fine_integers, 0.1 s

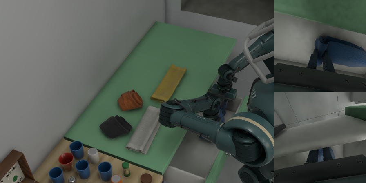R 386 -201 684, -4 16 -99, -98 -21 0, 14. L 348 -41 683, -1 0 -100, 21 -98 0, 16. Base. Camera -313 1068 2174, 51 -52 -68, -76 -64 -8
38558,-20128,68429,-23601,18994,2026,1386,34752,-4129,68287,-31199,-3374,131,1612,0,0,0

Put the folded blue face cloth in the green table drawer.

38435,-20215,67894,-23597,18979,2008,916,34547,-4184,67836,-31203,-3367,124,1045,17,-9,0
